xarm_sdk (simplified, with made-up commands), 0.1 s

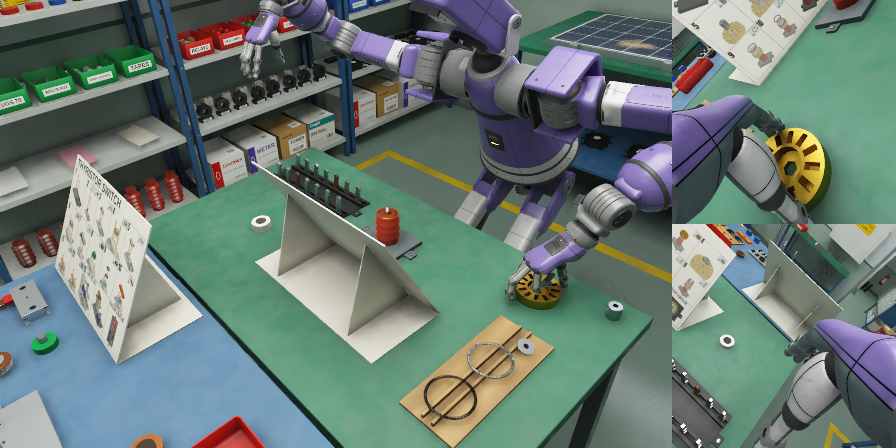R 445 -466 337, 0 0 -100, 97 25 0, 96, tips 15 -12 123, 21 106 124, 4 106 125, -13 107 122. L 365 358 20, 0 0 -100, -86 51 0, 96, tips 15 12 123, 24 -106 124, 7 -106 125, -10 -40 66. Base. Camera 1175 740 794, -49 -65 -58, -76 64 -7
right.set_servo_cartesian([445.0, -466.2, 337.1, -179.9, 0.1, 104.5])
right.set_gripper_position(850)
right.move_thumb(14.9, -12.0, 123.1)
right.move_index(21.1, 105.7, 124.2)
right.move_middle(4.0, 106.3, 125.3)
right.move_ring(-12.5, 106.7, 121.6)
left.set_servo_cartesian([365.5, 358.1, 20.3, 179.9, 0.2, -120.3])
left.set_gripper_position(850)
left.move_thumb(14.7, 12.0, 122.8)
left.move_index(23.8, -106.1, 124.2)
left.move_middle(6.6, -105.9, 124.8)
left.move_ring(-9.6, -39.9, 66.5)
base.move(0.0, 0.0, 0.0)

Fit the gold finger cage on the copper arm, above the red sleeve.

left.set_servo_cartesian([365.5, 358.1, 19.4, 179.9, 0.2, -120.3])
left.move_thumb(14.7, 3.0, 123.8)
left.move_index(23.8, -102.1, 125.2)
left.move_middle(6.6, -100.9, 124.8)
left.move_ring(-9.6, -39.8, 66.4)
base.move(0.1, 0.0, 0.0)
